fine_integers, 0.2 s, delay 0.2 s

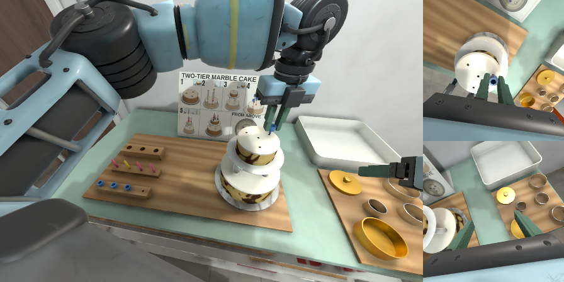R 477 -266 226, 60 0 -80, -1 -100 -1, 88. L 543 -21 251, 0 -1 -100, 39 -92 1, 18. Base. Head 20 43. Camera 206 28 474, 69 25 -68, 34 -94 0
47668,-26587,22566,-29727,221,-9980,8800,54305,-2146,25060,30714,6278,13,1787,0,0,0,3458,7500

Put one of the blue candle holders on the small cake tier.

47668,-26585,22563,-29727,221,-9980,8800,54315,-2136,24067,30718,6278,1,1192,-8,7,0,3446,7498
